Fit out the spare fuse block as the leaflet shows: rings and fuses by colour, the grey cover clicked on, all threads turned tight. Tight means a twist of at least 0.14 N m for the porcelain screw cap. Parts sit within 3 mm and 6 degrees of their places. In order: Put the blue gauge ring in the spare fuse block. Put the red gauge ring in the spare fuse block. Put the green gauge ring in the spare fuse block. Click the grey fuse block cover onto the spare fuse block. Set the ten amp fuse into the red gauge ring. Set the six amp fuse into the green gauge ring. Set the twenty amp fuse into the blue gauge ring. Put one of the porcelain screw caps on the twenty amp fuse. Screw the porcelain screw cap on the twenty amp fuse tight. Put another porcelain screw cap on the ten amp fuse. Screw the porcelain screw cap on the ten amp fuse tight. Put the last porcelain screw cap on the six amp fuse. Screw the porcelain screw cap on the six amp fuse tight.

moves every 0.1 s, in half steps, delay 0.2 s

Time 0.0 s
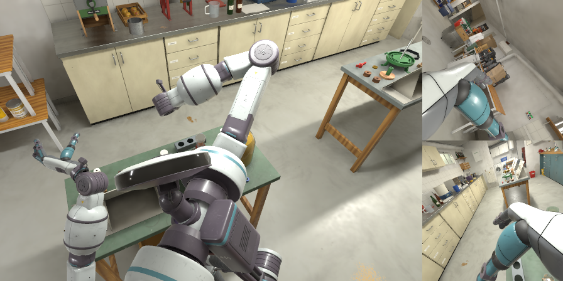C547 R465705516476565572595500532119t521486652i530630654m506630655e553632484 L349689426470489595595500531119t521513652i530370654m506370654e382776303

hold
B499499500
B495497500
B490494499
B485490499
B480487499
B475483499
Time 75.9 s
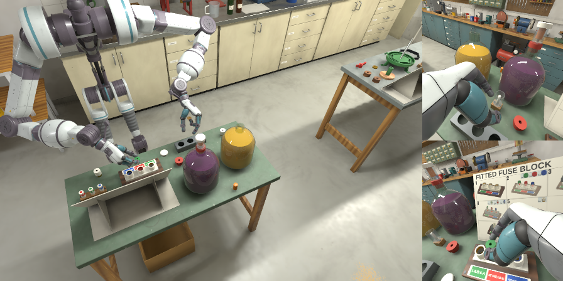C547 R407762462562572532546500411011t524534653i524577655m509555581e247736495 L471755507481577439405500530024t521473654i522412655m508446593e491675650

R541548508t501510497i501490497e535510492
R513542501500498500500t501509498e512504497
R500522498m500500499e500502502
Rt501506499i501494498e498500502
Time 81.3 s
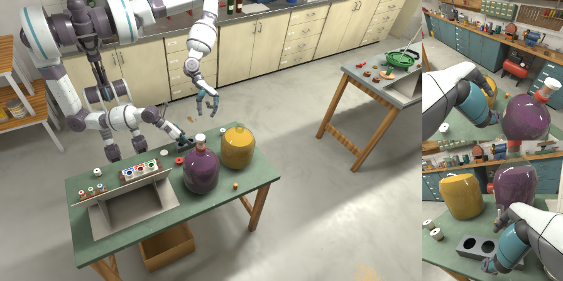C547 R466777515556577530547500412048t521511653i522605655m509554593e309758529 L495720503487575435402500520024t521473654i522412655m508446593e501619636

R514524497e507496486
R516532499500498502500e512498491
R516530500
R513530503500498500500
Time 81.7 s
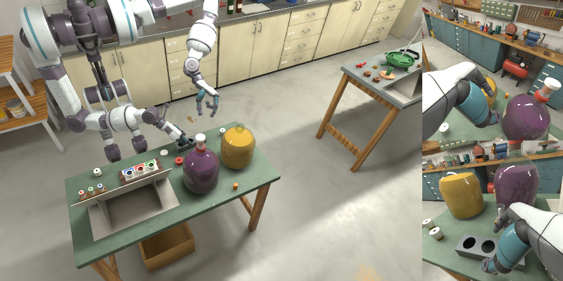C547 R467780514555578530548500412048t521511653i522605655m509554593e309757528 L495720503487575435402500520024t521473654i522412655m508446593e501619636

R511524504
R505516505
hold
hold
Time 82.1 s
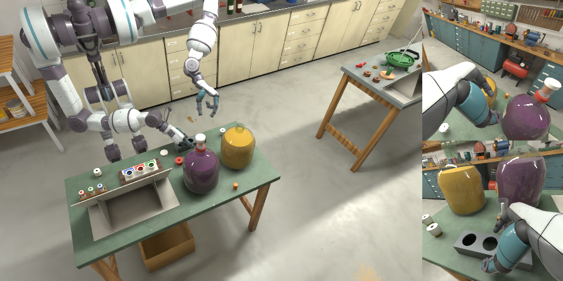C547 R470785515555578531549500413048t521511653i522605655m509554593e312757528 L495720503487575435402500520024t521473654i522412655m508446593e501619636

hold
Rt500505500i500497500
Rt500506500i500495500
Rt500506500
Rt500505500i500495500
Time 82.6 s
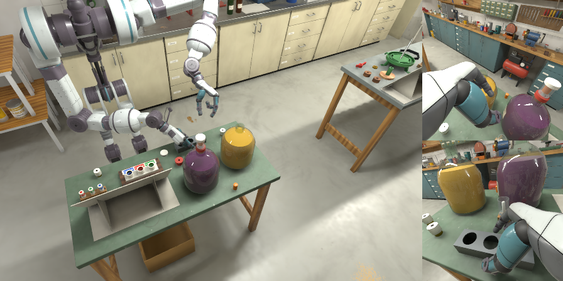C547 R470786515555578531549500413045t521513653i522603655m509554593e312757529 L495720503487575435402500520024t521473654i522412655m508446593e501619636

Rt500504500i500495500
Rt500504500i500495500
Rt500503500i500495500
Rt500503500i500495500
